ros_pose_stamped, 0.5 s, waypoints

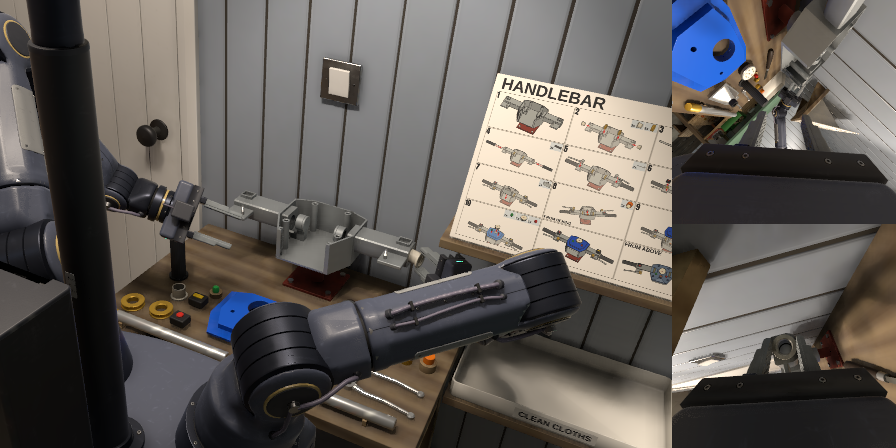R 630 -239 140, 69 72 -9, -17 4 -98, 35. L 439 103 205, 38 -87 -32, 64 0 77, 50. Base. Camera -473 -458 850, 81 31 -50, 40 -91 9
right_pose: {position: {x: 0.6304, y: -0.2389, z: 0.1399}, orientation: {x: -0.661, y: 0.327, z: -0.204, w: 0.644}}
right_gripper: {position: 0.0345}
left_pose: {position: {x: 0.4388, y: 0.1030, z: 0.2046}, orientation: {x: 0.706, y: 0.404, z: -0.063, w: 0.578}}
left_gripper: {position: 0.0496}
base: {forward: 0.0000, left: 0.0000, turn_left: 0.000}

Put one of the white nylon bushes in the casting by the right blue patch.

right_pose: {position: {x: 0.6353, y: -0.2343, z: 0.1391}, orientation: {x: -0.689, y: 0.261, z: -0.139, w: 0.661}}
right_gripper: {position: 0.0000}
left_pose: {position: {x: 0.4390, y: 0.1029, z: 0.2045}, orientation: {x: 0.706, y: 0.404, z: -0.063, w: 0.579}}
